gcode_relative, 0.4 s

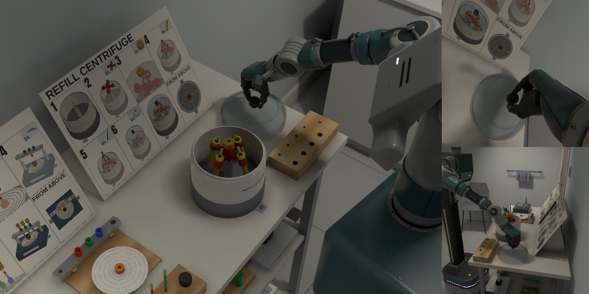R 676 -362 76, -1 0 -100, 100 1 -1, 13, tips 15 26 124, 15 63 125, 6 44 64, -10 41 57, -21 40 52. Base. Camera -114 509 1169, 49 -47 -74, -68 -73 1

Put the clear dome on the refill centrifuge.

G91 G1 X-0.7 Y0.2 Z73.4 A0.0 B0.0 C0.0 S0.0
M100 (middle) 0.1 1.0 -0.4
M100 (ring) -1.0 0.8 -0.4
M100 (little) -0.3 0.8 -0.9
